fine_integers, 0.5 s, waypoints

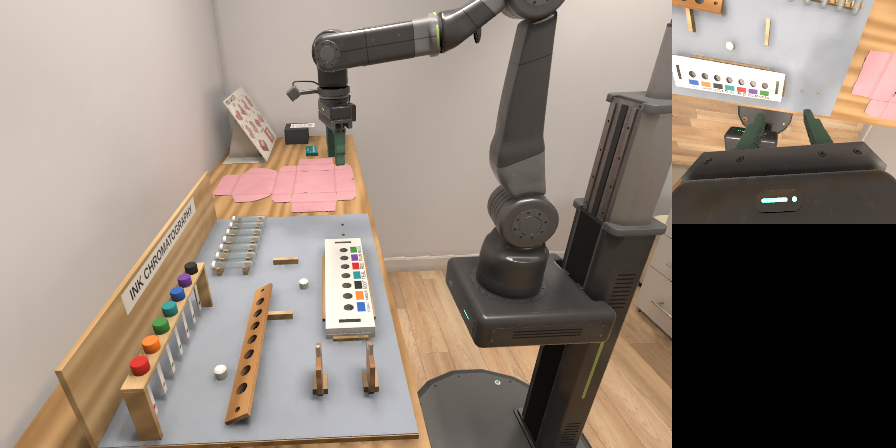R 457 -114 255, 0 0 -100, 24 -97 0, 55. Base. Camera 479 782 539, -2 -89 -46, -100 3 -3
45680,-11402,25542,31145,3830,-74,5527,0,0,0

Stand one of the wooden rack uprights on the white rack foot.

44237,7590,20698,28774,12561,-50,2827,-3,-26,-1
